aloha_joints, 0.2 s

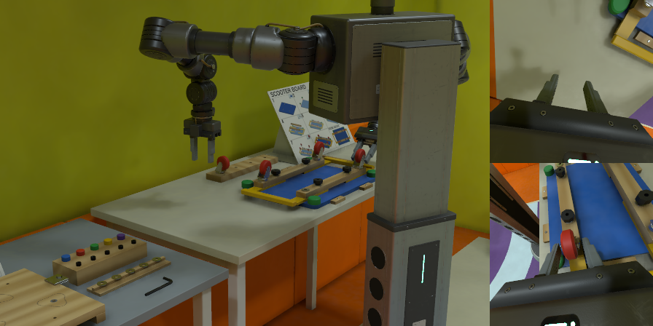R joints 61 47 -89 83 -59 33 10, 430 -236 73, -31 70 -64, 92 40 0, 41. L joints 98 49 -122 112 -64 -5 -86, 456 356 146, 0 0 -100, -84 -55 0, 49. Torso joints 848. Base. Camera -1467 1195 727, 86 -44 -28, -46 -89 0
[1.714, 0.854, -2.127, 1.957, -1.123, -0.079, -1.503, 0.44, 1.060, 0.827, -1.549, 1.452, -1.027, 0.575, 0.169, 0.38, 0.848, 0.000, 0.000, 0.000]

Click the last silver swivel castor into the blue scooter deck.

[1.706, 0.774, -2.088, 1.873, -1.144, -0.031, -1.331, 0.44, 1.104, 0.872, -1.510, 1.555, -1.067, 0.559, 0.237, 0.38, 0.848, 0.000, 0.000, 0.000]
